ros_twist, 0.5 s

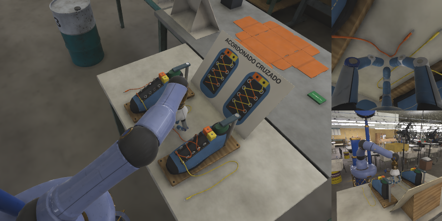R 594 170 35, 0 -1 -100, -21 98 -1, 15, tips 0 -16 133, 13 8 133, -13 8 133. Base. Camera 279 -277 856, 31 53 -79, 86 -50 0

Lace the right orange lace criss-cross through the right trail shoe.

twist: {linear: {x: -0.023, y: 0.003, z: 0.015}, angular: {x: 0.01, y: 0.00, z: -0.46}}
gripper: {position: 0.015}
thumb: {thumb_x: 0.000, thumb_y: 0.000, thumb_z: 0.000}
index: {index_x: 0.000, index_y: 0.000, index_z: 0.000}
middle: {middle_x: 0.000, middle_y: 0.000, middle_z: 0.000}
cmd_vel: {linear: {x: 0.000, y: 0.000}, angular: {z: 0.000}}
